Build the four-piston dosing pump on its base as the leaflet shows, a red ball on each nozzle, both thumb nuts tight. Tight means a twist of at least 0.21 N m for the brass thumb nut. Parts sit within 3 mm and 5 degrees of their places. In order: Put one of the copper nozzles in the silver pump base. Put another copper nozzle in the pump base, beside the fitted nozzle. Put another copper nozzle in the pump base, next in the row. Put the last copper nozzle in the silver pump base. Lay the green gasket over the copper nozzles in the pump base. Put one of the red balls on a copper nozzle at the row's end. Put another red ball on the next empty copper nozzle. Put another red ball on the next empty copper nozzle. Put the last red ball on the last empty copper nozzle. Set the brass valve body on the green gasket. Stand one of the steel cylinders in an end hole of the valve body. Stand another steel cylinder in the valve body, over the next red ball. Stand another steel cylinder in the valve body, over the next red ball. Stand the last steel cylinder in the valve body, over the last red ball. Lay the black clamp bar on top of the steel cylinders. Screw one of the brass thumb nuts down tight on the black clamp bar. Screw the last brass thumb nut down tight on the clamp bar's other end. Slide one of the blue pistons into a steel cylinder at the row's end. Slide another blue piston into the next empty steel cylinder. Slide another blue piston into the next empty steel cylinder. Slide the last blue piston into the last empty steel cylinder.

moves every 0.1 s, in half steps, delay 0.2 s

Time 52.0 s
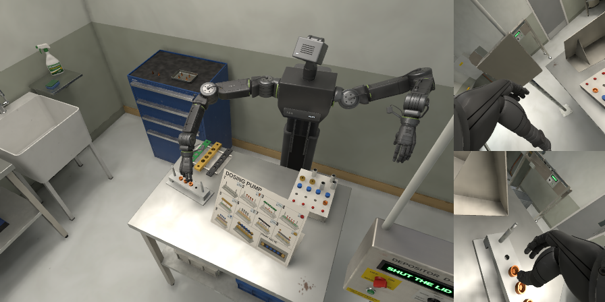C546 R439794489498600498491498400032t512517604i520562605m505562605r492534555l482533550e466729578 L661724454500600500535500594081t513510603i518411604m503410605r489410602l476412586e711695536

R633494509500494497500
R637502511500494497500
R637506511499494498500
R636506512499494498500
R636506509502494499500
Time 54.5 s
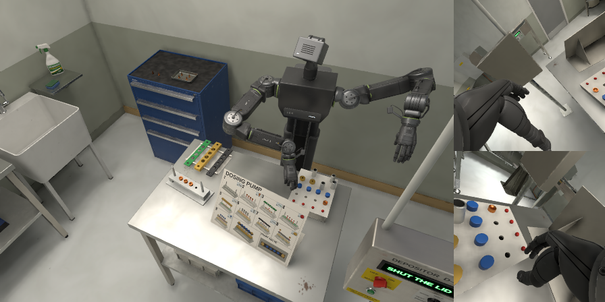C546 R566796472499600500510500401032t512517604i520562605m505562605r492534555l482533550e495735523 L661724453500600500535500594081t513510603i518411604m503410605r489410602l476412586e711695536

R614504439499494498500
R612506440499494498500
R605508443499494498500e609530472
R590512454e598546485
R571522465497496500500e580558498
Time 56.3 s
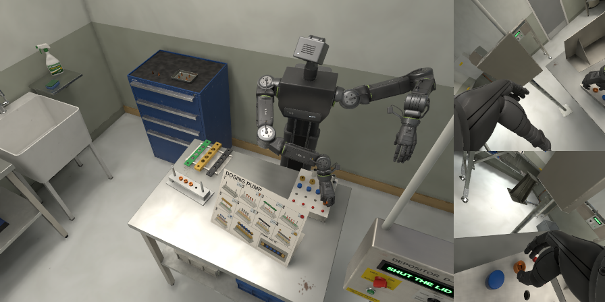C546 R606804451500600500517500401032t512517604i520562605m505562605r492534555l482533550e535749510 L661724453500600500535500594081t513510603i518411604m503410605r489410602l476412586e711695536

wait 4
R498508504
R498518504502498499500t500502500i500498500m500497500e503522508
R498524504t500508500i500493500m500492500
R497522502t500501500i500498500m500499500
R498516504t501506499i499498500m500498499r500500499
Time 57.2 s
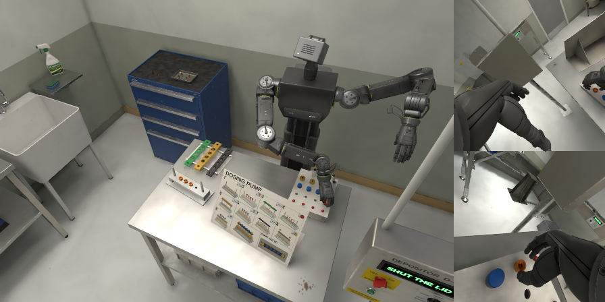C546 R606805451500600500517500401031t512518604i520561605m505561605r492534555l482533550e535750510 L661724453500600500535500594081t513510603i518411604m503410605r489410602l476412586e711695536

R498510504t500502500i500498500m500497500r500500501e505518506
Rt500503500i500496500
Rt500502501r500500501
Rt500503500i500496500m500497500
R498498501t500502500i499500500m500499500
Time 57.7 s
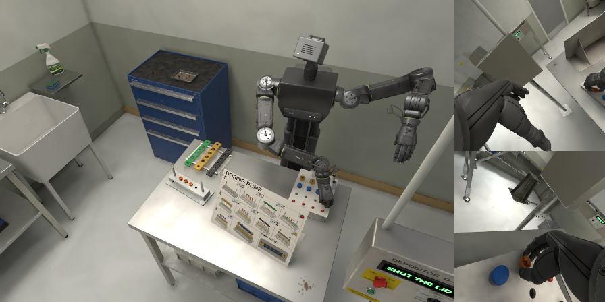C546 R606808451500600501518500402019t513524604i520556605m505555605r492534556l482533550e536754512 L661724453500600500535500594081t513510603i518411604m503410605r489410602l476412586e711695536

R498492501t501507497i499498499m500496498r500500498l500500499
R500482503t501513496i499495498m500494497l501500498
R500462503t501514495i499493498r500500497
R496446505t501513496m500494497l501500498
R483436510m500494498r500500498l500500498
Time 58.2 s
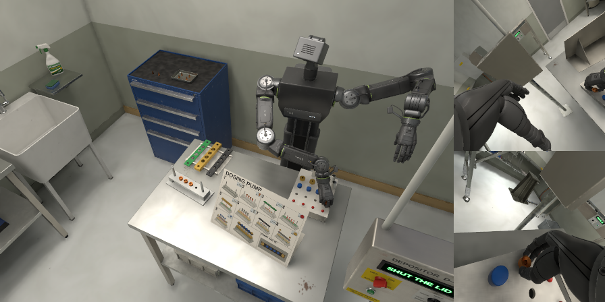C546 R606807451500600500518500402016t513525604i520555605m505553605r492534554l482533549e535754512 L661724453500600500535500594081t513510603i518411604m503410605r489410602l476412586e711695536

R464436522r500500498l500500498
R433448537r499500498l500500498e422470505
R405466553e393458514
R388478560r500500498l500501498e381452523
R380486566e380462536
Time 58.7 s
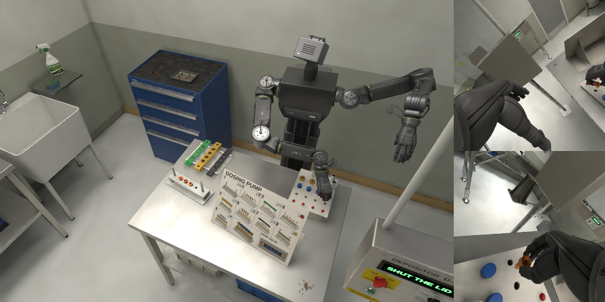C546 R601796453500600500517500402015t513526604i520555605m505553605r492534551l482533546e528750511 L661724453500600500535500594081t513510603i518411604m503410605r489410602l476412586e711695536

R380488566e382472549
R381488568t500512496r500501498l500501499e383478561
R381488568e391484571
R381488568e392480579
R381488565
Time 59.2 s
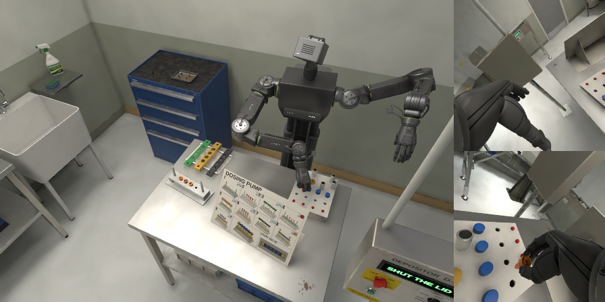C546 R580793464500600499518499402015t513526604i520555605m505553605r492534549l482534544e503743519 L661724453500600500535500594081t513510603i518411604m503410605r489410602l476412586e711695536

R379488562r499501499l500500499
R378488557
R376488554
R374488548
R373488544
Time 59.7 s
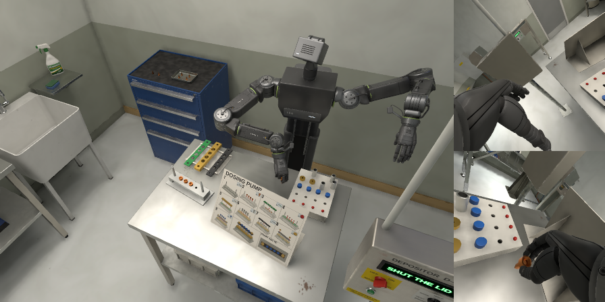C546 R553790478500600499518499402015t513526604i520555605m505553605r491536547l482535543e482739538 L661724453500600500535500594081t513510603i518411604m503410605r489410602l476412586e711695536

R371488538
R369486532
R369486524
R368486520
R368486513
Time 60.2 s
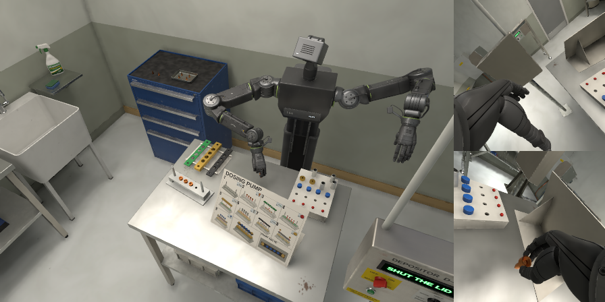C546 R529788486500600500518500402015t513526604i520555605m505553605r491536547l482535543e469734562 L661724453500600500535500594081t513510603i518411604m503410605r489410602l476412586e711695536

R369486507
R368486500499502498500
R368488496
R368488493
R367486491e498486511
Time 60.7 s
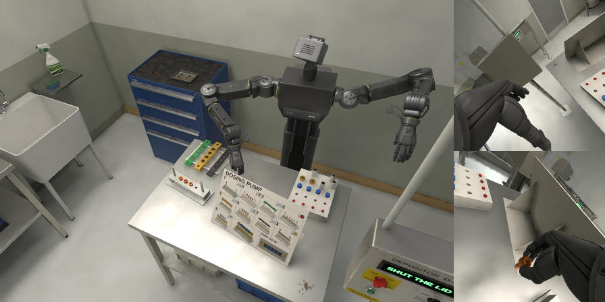C546 R500785488500600500518500402015t513526604i520555605m505553605r491536547l482535543e466731579 L661724454500600500535500594081t513510603i518411604m503410605r489410602l476412586e711695536

R368486490e500490500
R368486490
R366486490
R366488490
R373500489
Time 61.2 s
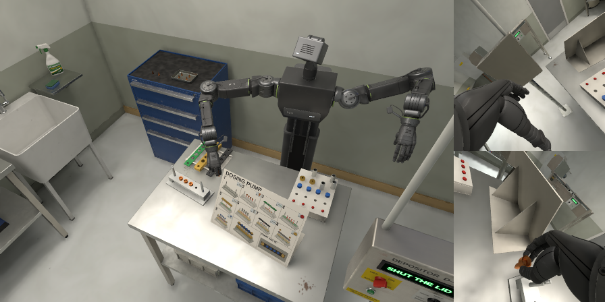C546 R472783486501600500517500401015t513526604i520555605m505553605r491536547l482535543e466729582 L661724453500600500535500594081t513510603i518411604m503410605r489410602l476412586e711695536

R386520490
R414548494t499511497i500493498m500493497
R443570497500500503500
R470580500
R488578501
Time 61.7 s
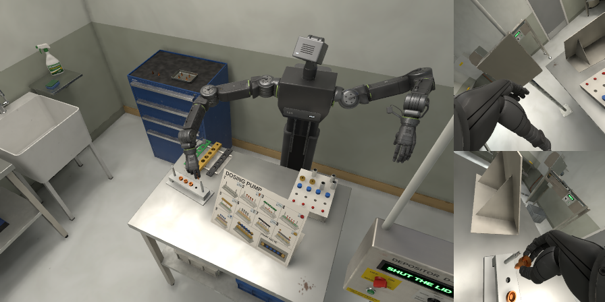C546 R447785483502600500517500401015t512526604i520555605m505553605r491536547l482535543e467732574 L661724453500600500535500594081t513510603i518411604m503410605r489410602l476412586e711695536

R500560503t502513497i499495499e504520482
R502542503e502510486
hold
hold
R501502502
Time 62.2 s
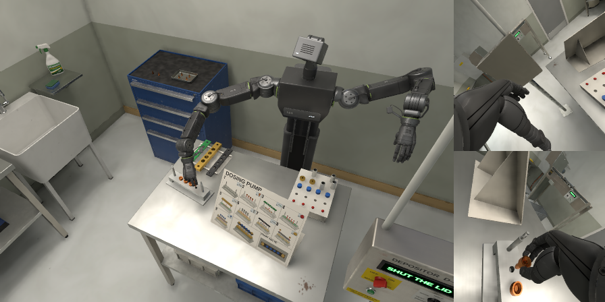C546 R443799483501600500517500401015t512526604i521554605m505553605r491536547l482535543e468737570 L661724454500600500535500594081t513510603i518411604m503410605r489410602l476412586e711695536

hold
hold
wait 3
R504496502
hold
hold
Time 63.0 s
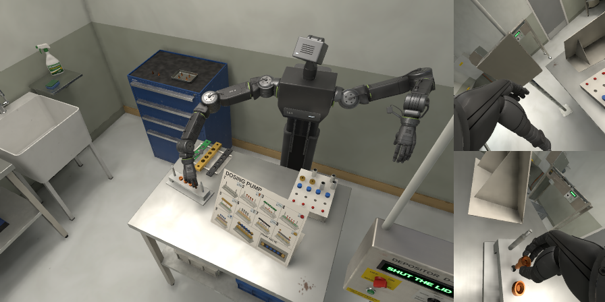C546 R443801483500600500517500401015t512526604i521554605m505553605r491536547l482535543e468737569 L661724453500600500535500594081t513510603i518411604m503410605r489410602l476412586e711695536

hold
Rt502513496m499494498
hold
hold
R500500503500500497500
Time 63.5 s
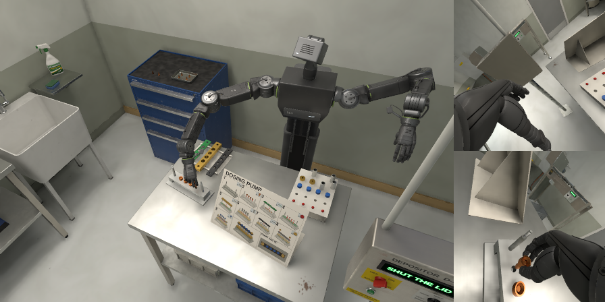C546 R443801483500600500517500401015t513526604i521554605m505553605r491536547l482535543e468737570 L661724453500600500535500594081t513510603i518411604m503410605r489410602l476412586e711695536

R499502506501500494500
R499506506501500494500
R499510506
R500514503
R501518502
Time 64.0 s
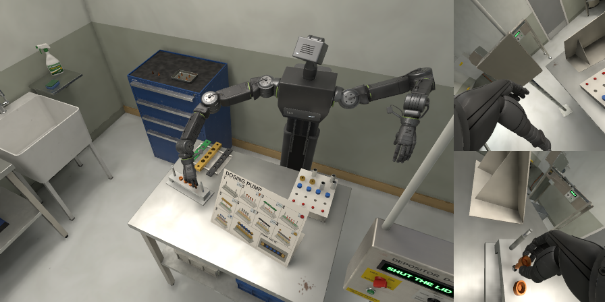C546 R443801484503600501517500401015t513526604i521554605m505553605r491536547l482535543e468737569 L661724453500600500535500594081t513510603i518411604m503410605r489410602l476412586e711695536

R501526502
R501532502
R501530502
R501526502t501509497i499495498m500496498
Rt500503499i500498499m500498499
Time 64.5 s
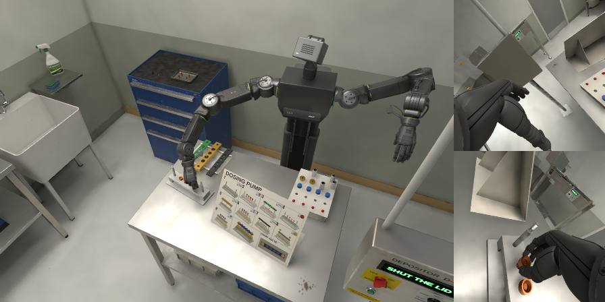C546 R443807484503600501517500401015t513526604i521554605m505553605r491536547l482535543e469740568 L661724453500600500535500594081t513510603i518411604m503410605r489410602l476412586e711695536

Rt500499500i500501500m500501500
Rt500499500i500502500
Rt500499500i500502500m500502500
Rt500498500i500503500m500503500
Rt500494500i500506500m500506500r500499501l500500501
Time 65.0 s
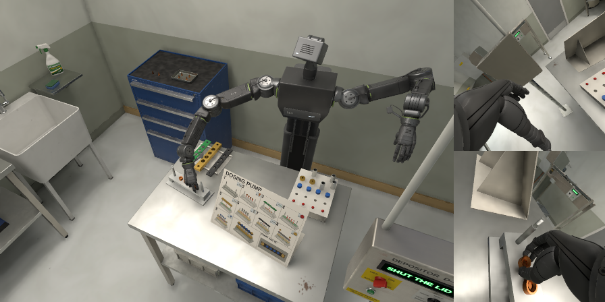C546 R443809484503600501517500401018t513524604i521555605m505554605r491536547l482535543e469742567 L661724453500600500535500594081t513510603i518411604m503410605r489410602l476412586e711695536

Rt500493500m500506500r500499504l501498502
Rt500495500i499503500r500499503l500499503
Rm501502500r500499506l501498504
Rl500500505
hold
